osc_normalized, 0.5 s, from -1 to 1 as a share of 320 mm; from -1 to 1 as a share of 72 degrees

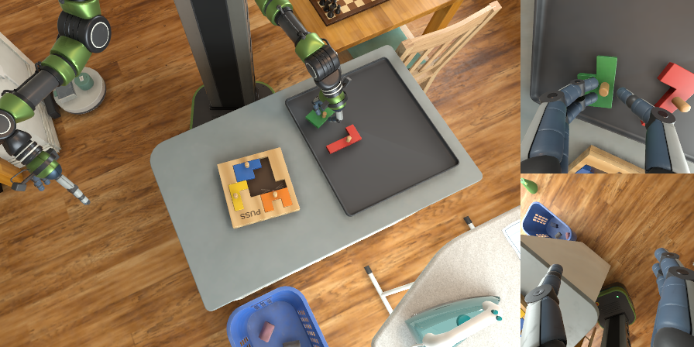R 639 -354 189, 33 -2 -94, -34 -93 -10, 126, tips 0 -75 146, 12 74 147, -12 74 147. L 328 401 41, -5 -5 -100, 70 71 -7, 26, tips 0 22 145, 12 -21 147, -12 -21 147. Base. Camera 889 235 1110, -31 -5 -95, -1 100 -4

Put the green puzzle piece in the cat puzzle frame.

[0.000, 0.000, 0.000, 0.000, 0.000, 0.000, -1.00, 0.000, 0.000, 0.000, 0.000, 0.000, 0.000, 0.000, 0.000, 0.000, -0.001, -0.002, -0.001, 0.000, 0.000, 0.000, 0.66, 0.000, -0.010, 0.003, 0.000, 0.006, 0.003, 0.000, 0.006, 0.003, 0.000, 0.000, 0.000]
